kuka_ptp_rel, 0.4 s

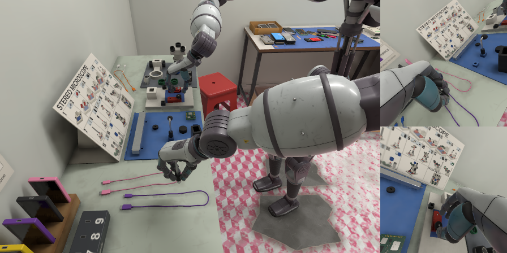R joints 77 52 -92 115 30 -85 105, 629 -239 890, 0 0 -100, 83 -56 0, 33, tips 21 31 153, 34 84 154, 9 84 154. L joints 101 49 -117 84 98 -25 -9, 778 271 913, 0 0 -100, -78 63 0, 4, tips 22 -44 152, 34 -67 154, 9 -71 153. Torso joints 547. Base. Camera 882 694 1478, -24 -72 -65, -95 32 -1

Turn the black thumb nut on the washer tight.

R: PTP_REL {A1 0.61, A2 0.53, A3 -0.12, A4 0.36, A5 -0.07, A6 2.26, A7 -3.18}
R: GRIP(33.0)
L: PTP_REL {A1 0.07, A2 0.05, A3 -0.05, A4 0.12, A5 -0.11, A6 0.03, A7 0.12}
L: GRIP(0.0)
